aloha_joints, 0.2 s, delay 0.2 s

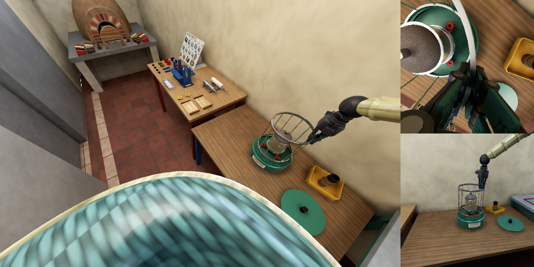R joints 118 24 39 92 -57 -52 44, 812 -130 1035, 0 6 -100, 2 -100 -6, 6. Torso joints 780. Base. Camera 106 48 1621, 46 40 -79, 66 -75 0
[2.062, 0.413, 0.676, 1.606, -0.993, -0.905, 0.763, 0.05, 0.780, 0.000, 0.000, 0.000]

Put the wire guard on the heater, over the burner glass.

[2.040, 0.414, 0.666, 1.607, -0.996, -0.873, 0.759, 0.00, 0.780, 0.000, 0.000, 0.000]
